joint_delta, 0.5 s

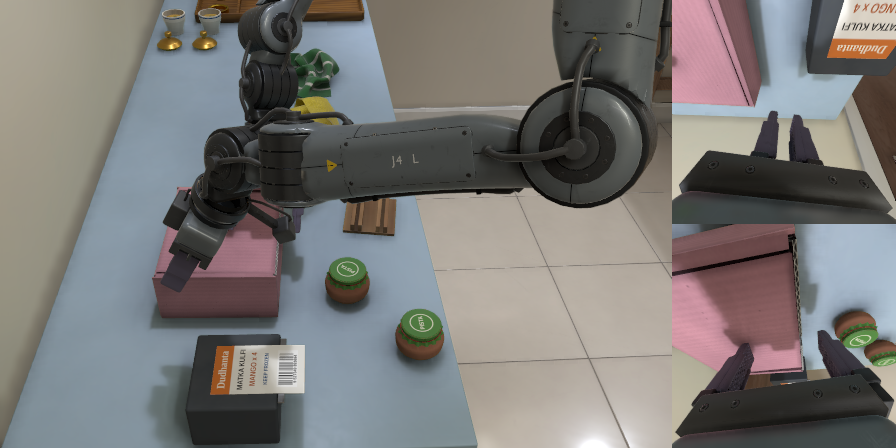R joints 46 2 -105 53 -30 -5 31, 378 99 97, -2 46 -89, -98 -18 -8, 90. L joints -10 26 -17 93 -11 -49 38, 440 290 158, 48 3 -88, -1 100 2, 20. Torso joints 749. Base. Camera 147 880 754, 12 -77 -63, -99 -16 1

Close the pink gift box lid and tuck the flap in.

R510517508537485487511499 L472496505520520519510505 B500500500
